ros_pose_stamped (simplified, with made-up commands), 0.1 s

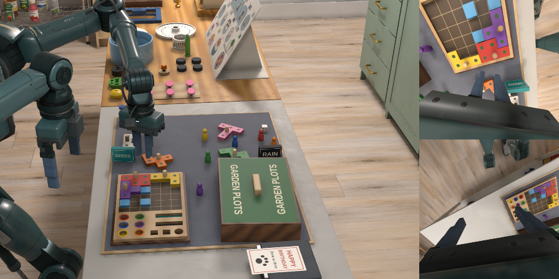R 368 -194 283, 0 0 -100, 0 100 0, 110. L 426 177 85, 0 0 -100, -96 27 0, 21. Base. Camera 825 -1185 993, -14 84 -53, 99 16 0
right_pose: {position: {x: 0.3685, y: -0.1940, z: 0.2829}, orientation: {x: 0.000, y: 1.000, z: 0.001, w: 0.000}}
right_gripper: {position: 0.1100}
left_pose: {position: {x: 0.4259, y: 0.1770, z: 0.0849}, orientation: {x: -0.604, y: 0.797, z: -0.002, w: 0.001}}
left_gripper: {position: 0.0209}
base: {forward: 0.0000, left: 0.0000, turn_left: 0.000}

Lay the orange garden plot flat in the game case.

right_pose: {position: {x: 0.3685, y: -0.1939, z: 0.2830}, orientation: {x: 0.000, y: 1.000, z: 0.000, w: 0.000}}
left_pose: {position: {x: 0.4404, y: 0.2254, z: 0.0782}, orientation: {x: -0.606, y: 0.795, z: -0.002, w: 0.001}}
